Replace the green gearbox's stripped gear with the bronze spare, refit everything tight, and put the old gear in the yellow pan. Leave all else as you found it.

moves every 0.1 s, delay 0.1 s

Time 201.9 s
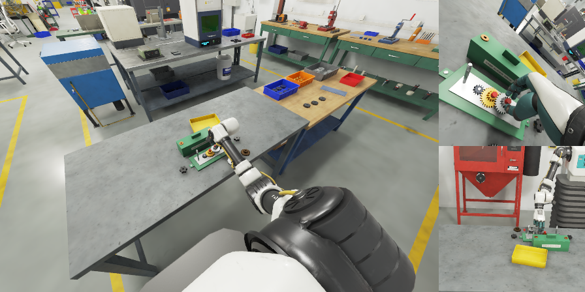C546 R493655400502600501441500581022t515528624i525565625m506565625r490542558l478541553e535619307 E464547

Rr500499503l500499502
Rt500501500r500500502l501498504
Rr500500502
Rl501499504
Rr500500502l500500502
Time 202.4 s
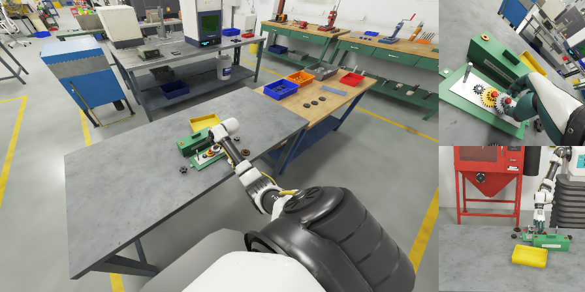C546 R493655400502600501441500581023t515528624i524566625m506566625r490541563l479539559e536619307 E464547

Rr500500502
R500495499t500497500i500503500m500503500
R500489499
R502484497r500499501
R506482494
R514487488
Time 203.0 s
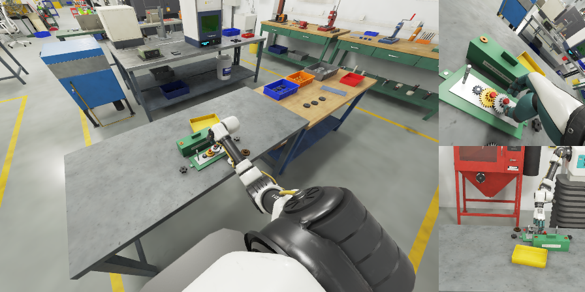C546 R494652400502600501441500581029t515525624i524569625m506569625r490541565l478539559e538618307 E464547

R525496482
R535506476499500501500
R539512473
R538516473499500501500
R534520475
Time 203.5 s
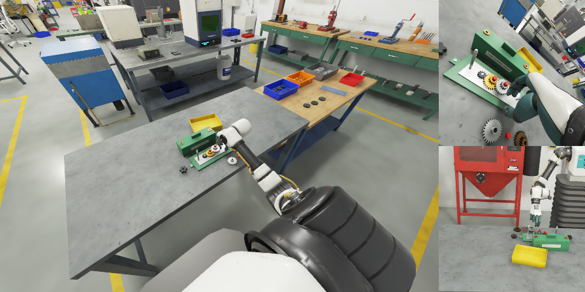C546 R508653390501600501441500581029t515525624i524569625m506569625r490540566l478539559e561617299 E464547

R525520480
R515518488500500501500
R506512495
hold
hold
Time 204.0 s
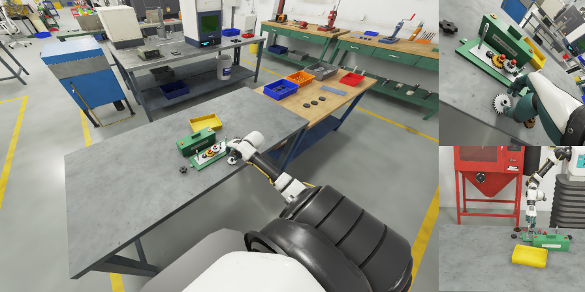C546 R518662383500600500441500581029t515525624i524569625m506569625r490540566l478539559e571615294 E464547

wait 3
R499499500
hold
hold
R499499499
hold
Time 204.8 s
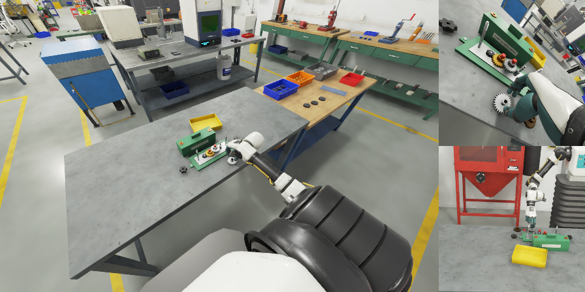C546 R518662383500600500441500581029t515525624i524569625m506569625r490540566l478539559e571615294 E464547

hold
R499504499
R499510499
R499513499
R499511500
R499507500
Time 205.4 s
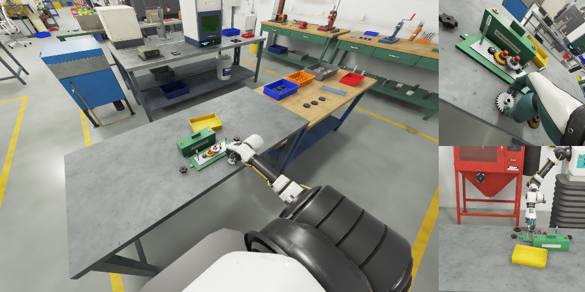C546 R517667383500600500441500581029t515525624i524569625m506569625r490540566l478539559e568617293 E464547

R499502499
hold
R499498499
hold
Rt500505500i500496500m500496500
hold
Rt500505500i500496500m500496500
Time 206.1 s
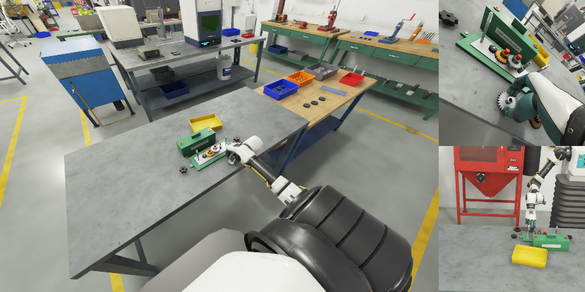C546 R517668383500600500441500581026t515527624i524567625m506567625r490540566l478539559e568618292 E464547

Rt500504500i500496500m500496500
Rt500503500i500496500m500496500
Rt500503500i500496500m500496500
Rt500504500i500496500m500496500
Rt500504500i500496500m500496500
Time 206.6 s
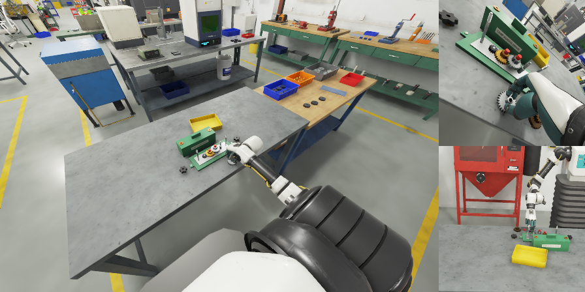C546 R517668383500600500441500581014t515532624i524561625m506561625r490540566l478539559e568618292 E464547

Rt500499500i500495500m500495500
Ri500495500m500501500
Rt500503499i499499500m500499499
Rt501510498i499500499m500498499r500500499l501500499
Rt501512497i499499499m500496499r500500497l501501497
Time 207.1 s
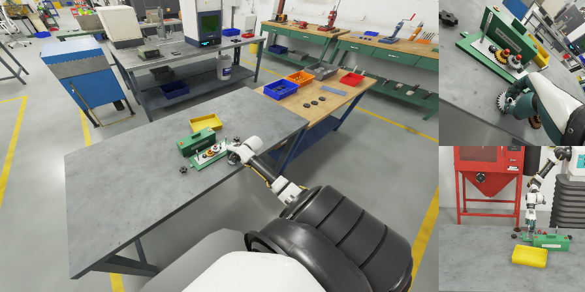C546 R517668383500600500441500581012t515532624i524557626m506559625r490540566l478539559e568618292 E464547

Rt501509498
Ri499496499m499495498r500500497
Rr500500497l500500498
Rl500500498
Rt500508498r500500497l500501498
Rr500501497l501501498
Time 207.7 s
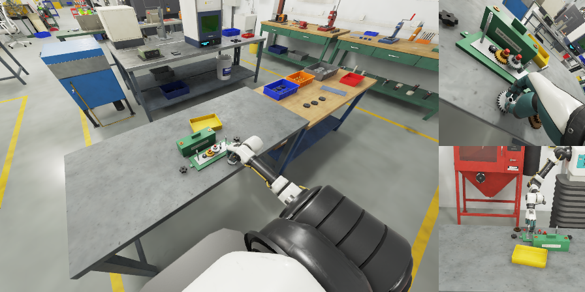C546 R517668383500600500441500581010t515534624i524558625m506559625r490540560l479540555e568618292 E464547

R499497500
R499492500r500501498l500501498
R499484500500499500500
R499471499500497500500r500501498l500501498
R499459500499495500500
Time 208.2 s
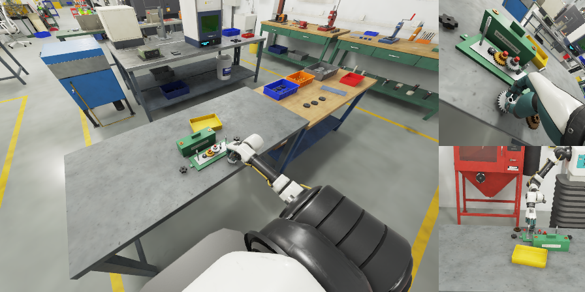C546 R517662383500600500440500580009t515534624i524558626m506559625r490541557l478542552e571615294 E464547

R495455505500494500500t500509497r500501499l500500499
R489459513500494500500t500510497i499495498r499501499
R480471525500493500500t500511497m500495498
R473483535500493500500
R468493540500493500500
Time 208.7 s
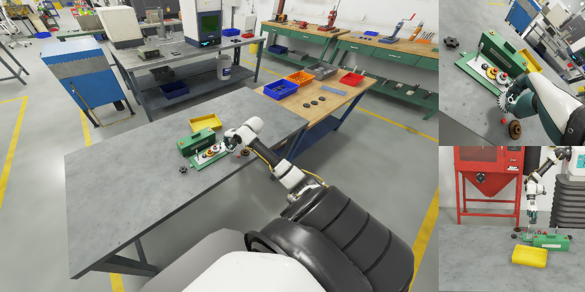C546 R511647393500600500432500573009t514535624i524558625m506559625r490543556l478542551e564612306 E464547

R469497539500493499500m500494497
R475500529500495499500
R484501518500497500500
R493501507501498500500
hold
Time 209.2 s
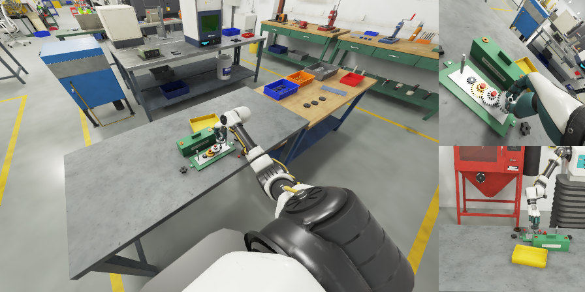C547 R501647405500600499426501567009t514535624i524558625m506559625r490543556l478542551e544611316 E464547

hold
hold
R500498499
hold
hold
R501497499
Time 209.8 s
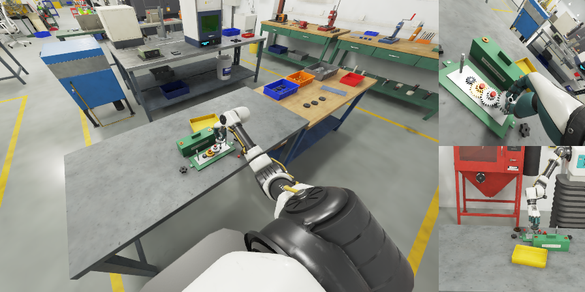C547 R501648406500600500426500567009t514535624i524558625m506559625r490543556l478542551e544611316 E464547

hold
hold
hold
R500500498500501500500
R500503497500502500500
R500506497500502500500
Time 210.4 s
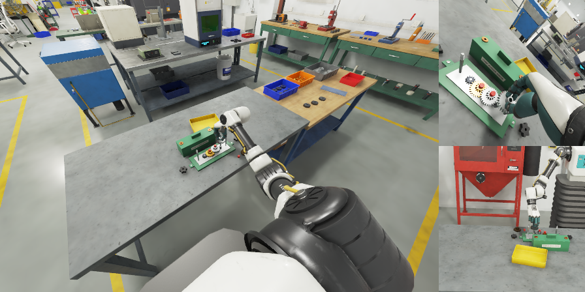C546 R501648406500600500426500568009t514535624i524558625m506559625r490543556l478542551e544611315 E464547

R500506497
R500505498500501500500
R499503498
hold
R499501498
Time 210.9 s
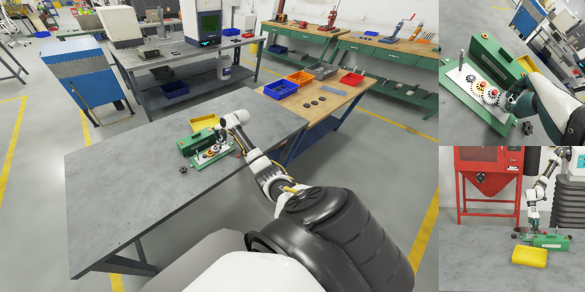C546 R501651406500600500428500569009t514534625i524558625m506558625r490543556l478542551e543612315 E464547

hold
hold
R499499499
R499498498
R498498498
R498499498
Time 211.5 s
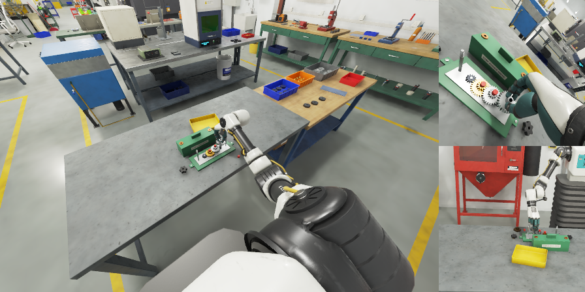C546 R501651405500600500428500569009t514534625i524558625m506559625r490543556l478542551e543612315 E464547

hold
R499499499
R500498499
R501498499
hold
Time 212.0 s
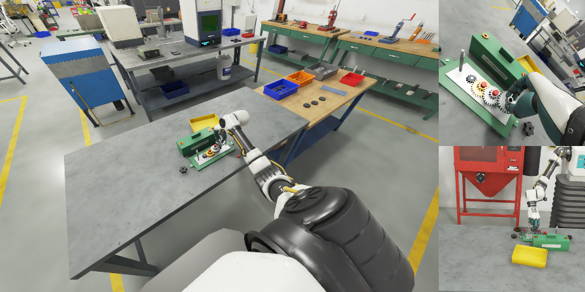C546 R501651405500600499428501569009t514534625i524558625m506559625r490543556l478542551e543612314 E464547

hold
hold
R500501499
R500504499
R499506498
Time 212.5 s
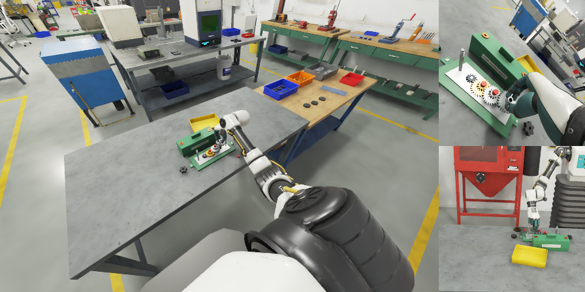C546 R501652405500600499428501569009t514534625i524558625m506559625r490543556l478542551e543612314 E464547

R500507498
R500507498
R500506499
R500503499
hold
